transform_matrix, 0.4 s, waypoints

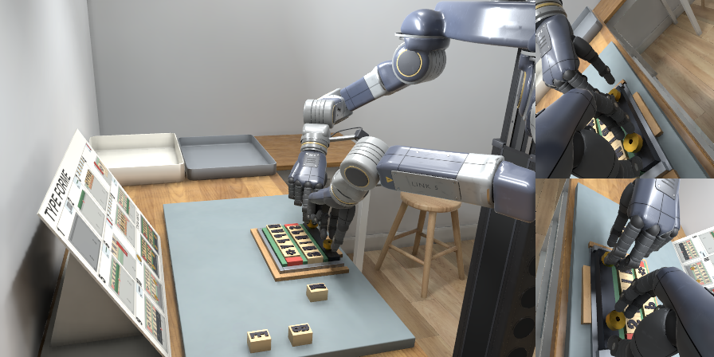R 395 -57 73, 3 5 -100, 48 87 6, 28, tips 14 25 125, 24 68 125, 6 68 126, -10 40 63, -22 39 57. L 397 60 74, 8 -7 -99, 8 100 -6, 28, tips 15 -25 125, 24 -68 125, 6 -68 125, -10 -40 65, -21 -39 58. Base. Camera 756 858 518, -25 -90 -35, -97 26 3
right matrix: -0.876 0.480 0.034 0.395 0.482 0.875 0.051 -0.057 -0.005 0.061 -0.998 0.073; gripper: 0.028; thumb: 0.014 0.025 0.125; index: 0.024 0.068 0.125; middle: 0.006 0.068 0.126; ring: -0.010 0.040 0.063; little: -0.022 0.039 0.057
left matrix: -0.994 0.076 0.083 0.397 0.070 0.995 -0.068 0.060 -0.088 -0.062 -0.994 0.074; gripper: 0.028; thumb: 0.015 -0.025 0.125; index: 0.024 -0.068 0.125; middle: 0.006 -0.068 0.125; ring: -0.010 -0.040 0.065; little: -0.021 -0.039 0.058
base: 0.000 0.000 0.000

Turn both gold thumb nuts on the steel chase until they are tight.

right matrix: -0.993 -0.115 -0.013 0.398 -0.115 0.991 0.068 -0.057 0.005 0.069 -0.998 0.074; index: 0.023 0.068 0.125; ring: -0.010 0.040 0.065; little: -0.022 0.039 0.059
left matrix: -0.853 -0.513 0.097 0.396 -0.517 0.856 -0.012 0.059 -0.077 -0.061 -0.995 0.074; thumb: 0.016 -0.025 0.125; little: -0.021 -0.039 0.059
